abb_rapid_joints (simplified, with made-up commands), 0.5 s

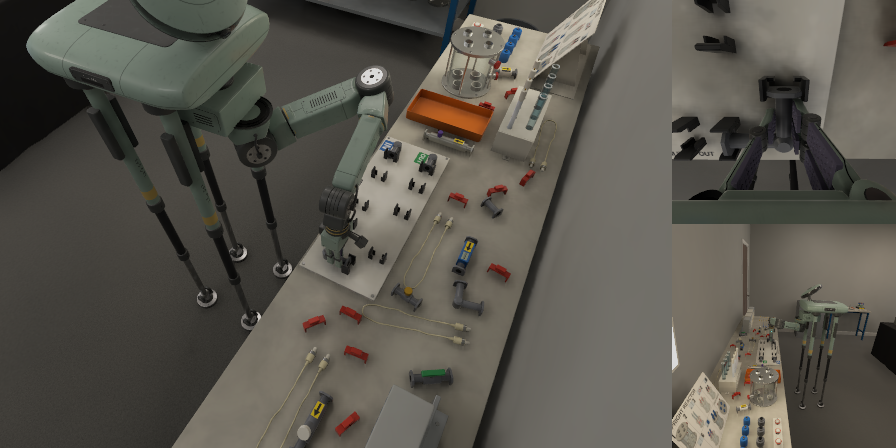R joints -46 106 91 136 79 78 -84, 537 -126 42, 0 0 -100, -7 -100 0, 18. Torso joints 618. Base. Camera 805 -709 1080, -25 53 -81, 91 41 -1
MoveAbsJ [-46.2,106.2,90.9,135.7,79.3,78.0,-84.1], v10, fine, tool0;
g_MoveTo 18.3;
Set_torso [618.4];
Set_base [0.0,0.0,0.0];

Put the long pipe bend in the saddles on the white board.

MoveAbsJ [-46.0,105.8,91.8,135.7,80.1,77.6,-84.2], v20, fine, tool0;
g_MoveTo 0.9;
Set_base [0.0,0.1,0.0];
